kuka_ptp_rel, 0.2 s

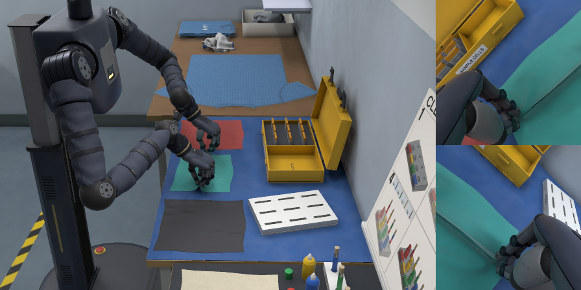R joints 17 32 -57 122 1 -81 56, 409 -84 32, 0 0 -100, 99 13 0, 0, tips 15 32 124, 25 46 124, 6 47 125, -10 43 56, -22 42 51. L joints 34 46 -76 123 8 -73 72, 410 123 30, 0 0 -100, -99 15 0, 0, tips 15 -32 124, 23 -46 124, 6 -44 124, -10 -43 56, -22 -42 51. Torso joints 735. Base. Camera 583 -1496 946, -8 87 -48, 100 8 -1

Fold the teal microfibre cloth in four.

R: PTP_REL {A1 1.08, A2 -0.05, A3 1.07, A4 2.37, A5 1.65, A6 -2.97, A7 -0.85}
L: PTP_REL {A1 1.30, A2 0.56, A3 1.23, A4 2.61, A5 2.33, A6 -2.47, A7 -0.81}
